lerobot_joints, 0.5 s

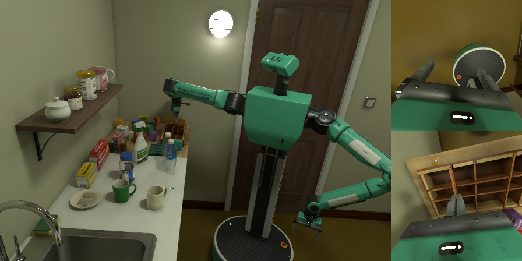R joints 123 76 83 85 79 66 85, -177 -784 997, 0 0 -100, 90 43 0, 3. L joints 53 60 -116 119 -144 55 -98, 290 298 740, 0 0 -100, 0 -100 0, 110. Torso joints 750. Base. Camera 1565 221 1804, -83 -39 -41, -45 89 6
{"right_j1.pos": 123.0, "right_j2.pos": 76.3, "right_j3.pos": 82.8, "right_j4.pos": 84.6, "right_j5.pos": 79.5, "right_j6.pos": 66.1, "right_j7.pos": 85.3, "right_grip.pos": 2, "left_j1.pos": 52.8, "left_j2.pos": 60.3, "left_j3.pos": -116.2, "left_j4.pos": 119.1, "left_j5.pos": -143.8, "left_j6.pos": 55.1, "left_j7.pos": -98.2, "left_grip.pos": 100, "t1.pos": 749.5, "forward.pos": 0.0, "left.pos": 0.0, "turn_left.pos": 0.0}

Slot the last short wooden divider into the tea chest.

{"right_j1.pos": 123.3, "right_j2.pos": 76.7, "right_j3.pos": 83.7, "right_j4.pos": 84.4, "right_j5.pos": 79.4, "right_j6.pos": 64.9, "right_j7.pos": 85.2, "right_grip.pos": 0, "left_j1.pos": 52.8, "left_j2.pos": 60.3, "left_j3.pos": -116.2, "left_j4.pos": 119.2, "left_j5.pos": -143.9, "left_j6.pos": 55.2, "left_j7.pos": -98.2, "left_grip.pos": 100, "t1.pos": 749.5, "forward.pos": 0.0, "left.pos": 0.0, "turn_left.pos": 0.0}
